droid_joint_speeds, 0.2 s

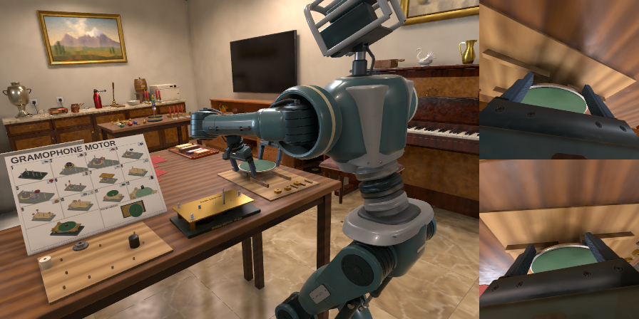R joints 88 32 -105 71 -68 65 -64, 555 -146 848, -3 33 -94, -100 -9 0, 96. L joints 87 19 -102 75 101 -59 148, 539 13 850, 4 -33 -94, 99 11 1, 96. Torso joints 361. Base. Camera -441 803 1272, 76 -59 -28, -63 -78 -6

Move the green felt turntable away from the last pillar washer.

[0.15, 0.37, -0.11, 0.93, -0.20, -0.15, 0.35, 0.13, 0.25, 0.39, -0.27, 1.15, -0.37, 0.28, 1.05, 0.13, -0.026, 0.000, 0.000, 0.00]
